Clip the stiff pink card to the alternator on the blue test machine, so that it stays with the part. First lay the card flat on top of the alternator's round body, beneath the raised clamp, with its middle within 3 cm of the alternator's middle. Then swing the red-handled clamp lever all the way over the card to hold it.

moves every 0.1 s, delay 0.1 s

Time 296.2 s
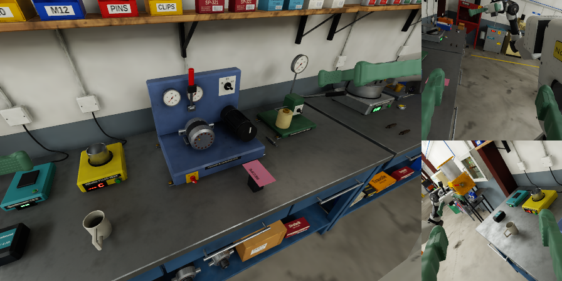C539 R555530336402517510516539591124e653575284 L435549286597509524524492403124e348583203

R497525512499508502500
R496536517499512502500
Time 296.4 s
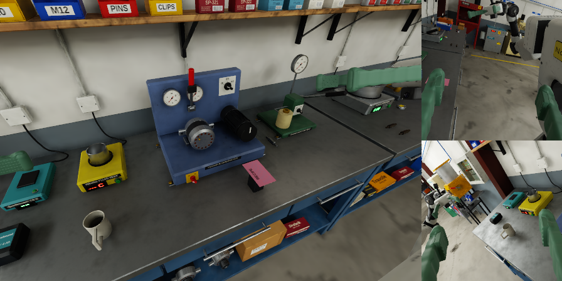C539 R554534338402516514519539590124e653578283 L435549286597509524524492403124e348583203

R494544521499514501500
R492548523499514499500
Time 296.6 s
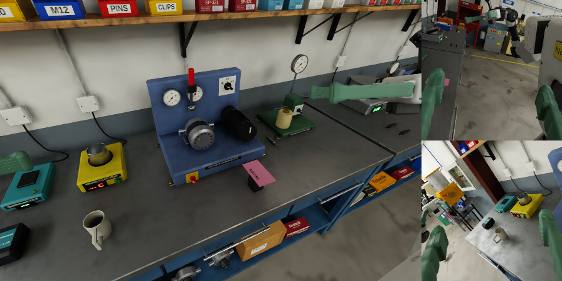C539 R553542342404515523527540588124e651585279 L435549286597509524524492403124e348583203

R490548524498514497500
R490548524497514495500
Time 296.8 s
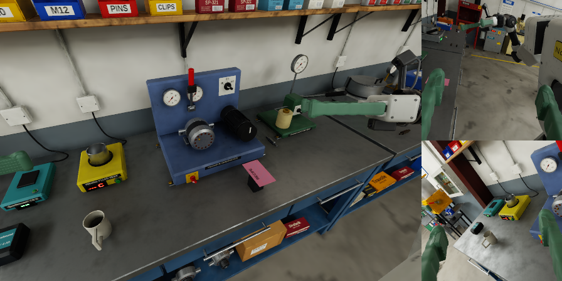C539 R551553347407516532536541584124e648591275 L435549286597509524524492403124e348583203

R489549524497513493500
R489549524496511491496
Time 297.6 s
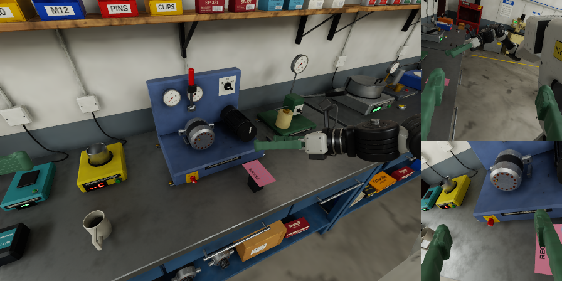C539 R541597367431550553571533562113e647587284 L435549286597509524524492403124e348583203

R498531512493505487497
R500525509494504488500
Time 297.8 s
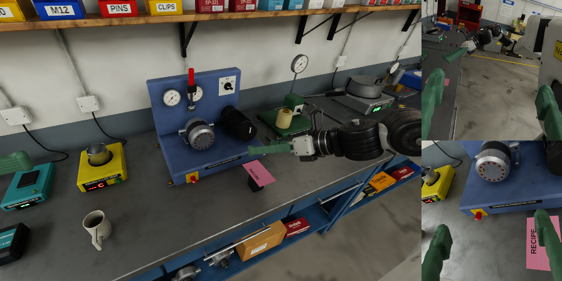C539 R540602369437557553575530558111e648584288 L435549286597509524524492403124e348583203

R502521507495504490500
R502519506495503491500e488492526
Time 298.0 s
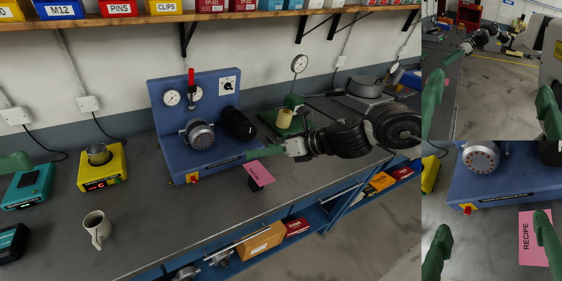C539 R540607371443564552579526555110e648577295 L435549286597509524524492403124e348583203

R503519505494503490497e480507527
R504520504493503489500e475511529
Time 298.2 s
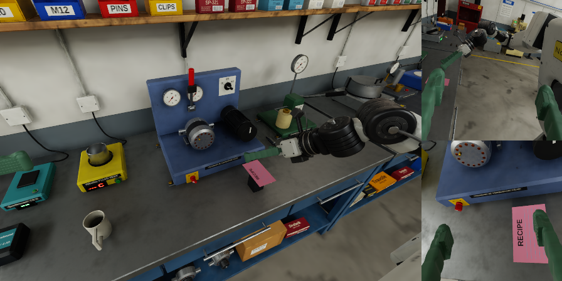C539 R541613373450571550583522551107e643576304 L435549286597509524524492403124e348583203

R504520503493503488500
R506518501493502489500
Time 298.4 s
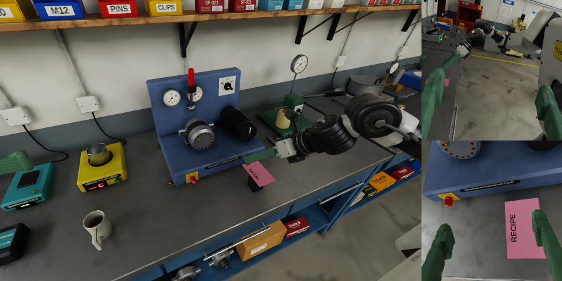C539 R542616373455576548585519549107e640577307 L435549287597509524524492403124e348583203

R507513500494502490500e485491523
R507512498495502491500e492479521
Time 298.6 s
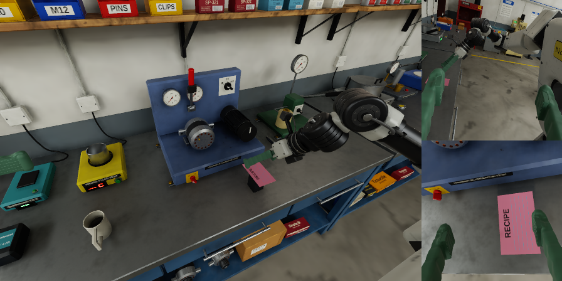C539 R543620373464582544587514547107e635577314 L435549286597509524524492403124e348583203

R509511498495502491497e495472519
R510510496494502492500e496471516
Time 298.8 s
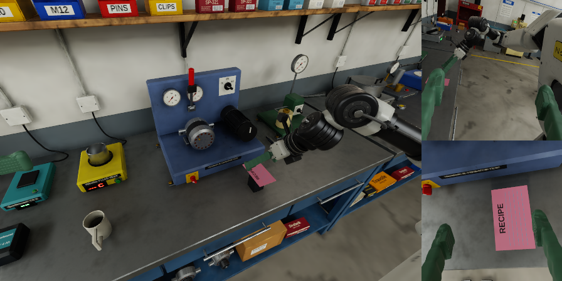C539 R545622373470586542589509545107e634571318 L435549286597509524524492403124e348583203

R511508496494502492500e496469515
R512509495494502492500e496472513
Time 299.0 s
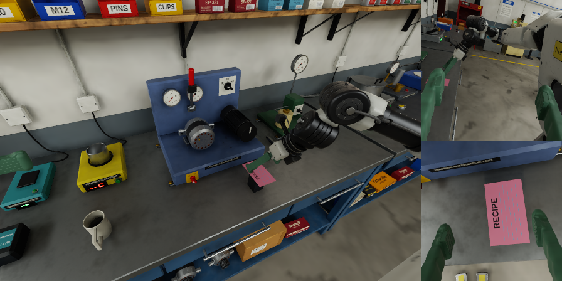C539 R547624372476589539590506543104e633564321 L435549286597509524524492403124e348583203

R512507495495502493500e496474511
R513506494495502494500e497477508
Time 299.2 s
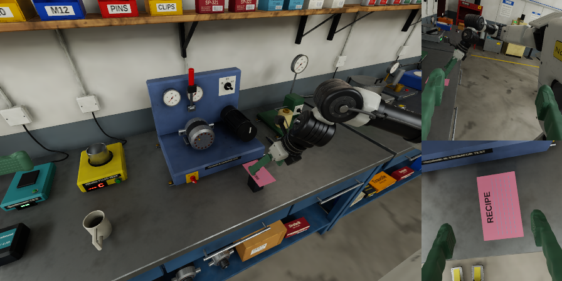C539 R550626371481591536591503541104e632559324 L435549286597509524524492403124e348583203

R511504495496502495500e497483506
R505501498
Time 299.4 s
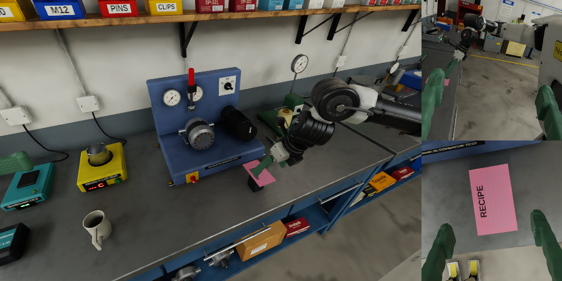C539 R552627370484593534592501540104e632556324 L435549286597509524524492403124e348584203

hold
R500501499
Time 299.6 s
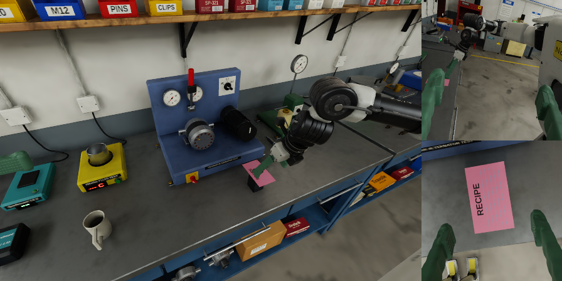C539 R553627370486593533592500540104e631554325 L434550287597509524524492403124e348583203

hold
R500503500
R499509500e500497501
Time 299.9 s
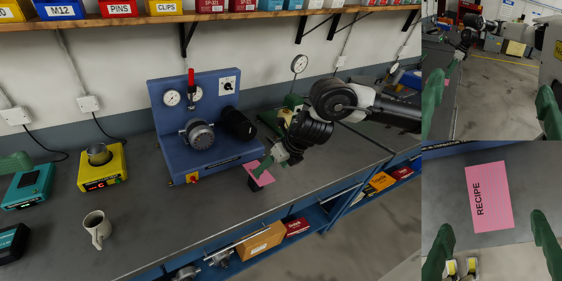C539 R553627370486593533592500540104e632554325 L434550287597509524524492403124e348583203

R499517500500500500496e502496500
R500525501e501498499
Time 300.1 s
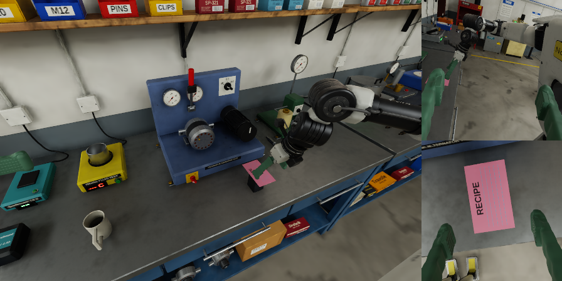C539 R553630370486593533592500540104e632553325 L435549286597509524524492403124e348583203

R500527501
R500525500
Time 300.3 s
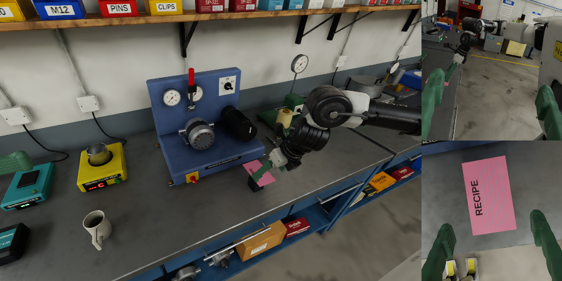C539 R553634370486593533592500540101e632553325 L435549286597509524524492403124e348583203

R500520499
R500515499
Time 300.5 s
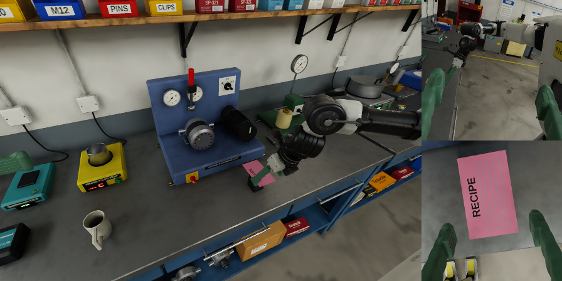C539 R552641370486593533592500540100e631556325 L434549287597509524524492403124e348583203

R500510500
hold
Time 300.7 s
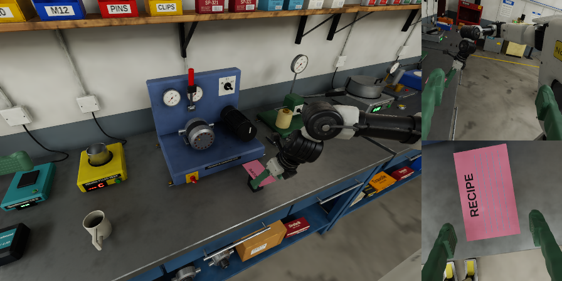C539 R553644370486593533592500540100e632557325 L434549287597509524524492403124e348583203

hold
hold
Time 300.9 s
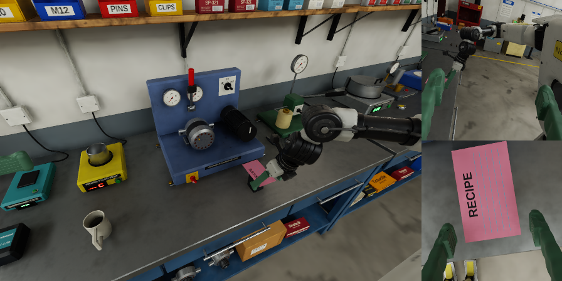C539 R553644370486593533592500540100e632557325 L434549287597509524524492403124e348583203

R500500500500500500473
hold
hold
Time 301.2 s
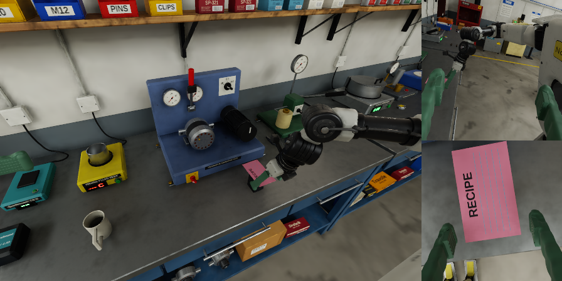C539 R553644370486593533592500540100e632557325 L434549287597509524524492403124e348583203

hold
hold
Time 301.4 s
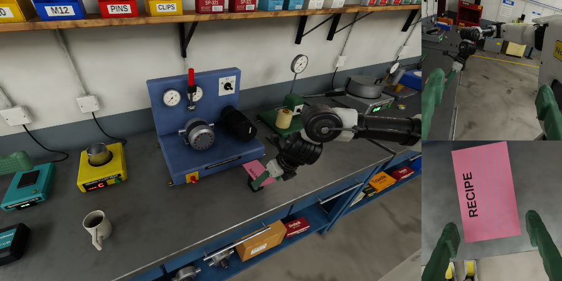C539 R553644370486593533592500540085e632557325 L434549287597509524524492403124e348583203

hold
hold
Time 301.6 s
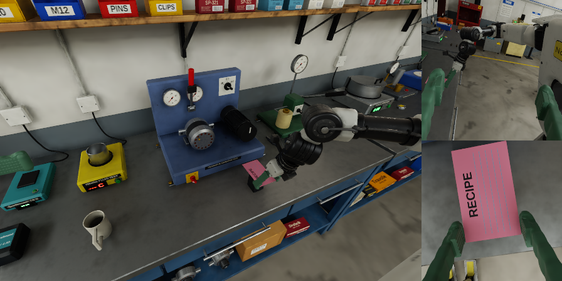C539 R553644370486593533592500540075e632557325 L434549287597509524524492403124e348583203

hold
R500500500500500500497
R500500500500500500497
R500500500500500500497
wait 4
R499490500
R499479501
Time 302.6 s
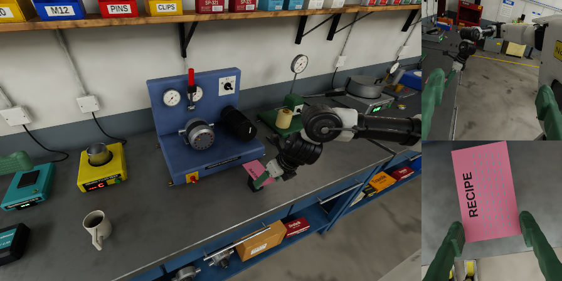C539 R552643370486593533592500540075e632557325 L434549286597509524524492403124e348583203

R496466504
R491458507
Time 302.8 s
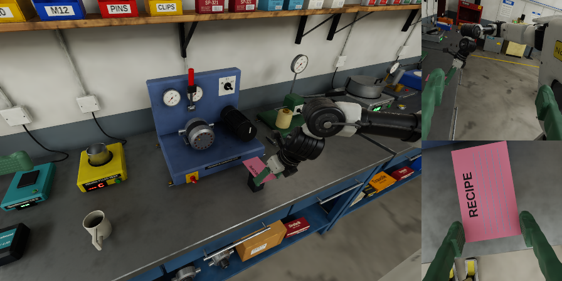C539 R552638370486593533592500540075e632556325 L434549287597509524524492403124e348583203

R489458509
R489463509e487481513
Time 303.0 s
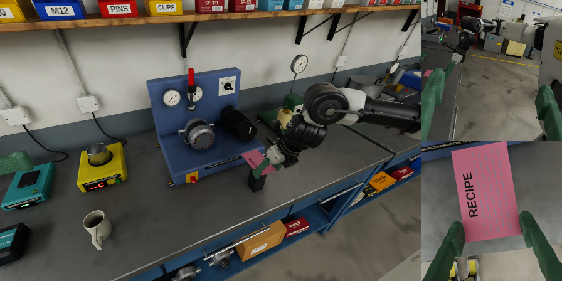C539 R550629372485593533592500540075e630553327 L434549287597509524524492403124e348583203

R487466511e486473514
R481465516e479467517
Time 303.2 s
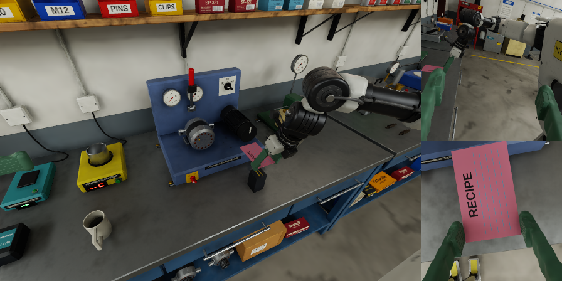C539 R548621374485593533592500540075e628549329 L435549286597509524524492403124e348583203

R474466521e472466519
R466473527e463467521
